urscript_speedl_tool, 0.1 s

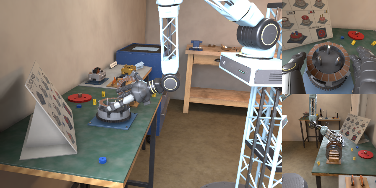R -102 411 1174, -87 46 20, 22 -1 98, 143, tips 0 -85 176, 30 94 176, 0 81 179, -30 94 176. Base. Camera 1353, 1 30 95, 100 -3 0

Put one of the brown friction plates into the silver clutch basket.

speedl(in_tool([-0.014, -0.005, 0.009, 0.00, 0.00, 0.00]), a=5)
rq_move(40)
set_thumb([0.000, 0.000, 0.000])
set_index([0.000, 0.000, 0.000])
set_middle([0.000, 0.000, 0.000])
set_ring([0.000, 0.000, 0.000])
set_base([0.000, 0.000, 0.00])
